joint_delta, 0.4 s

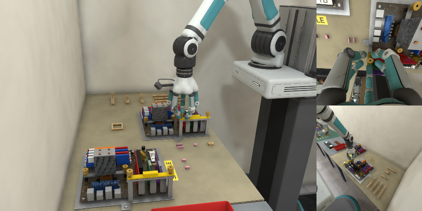R joints -23 24 117 1 39 164, 487 185 905, -1 1 -100, -78 -62 0, 30, tips 0 -23 146, 21 -7 146, 15 18 147, -12 18 146, -23 -7 147. Torso joints 673. Base. Camera 760 1122 1332, -17 -91 -38, -98 18 1

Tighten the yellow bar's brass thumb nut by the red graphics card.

R500444487487565488515t500492500i509497500m504507500r494508500l492498500 B500500500
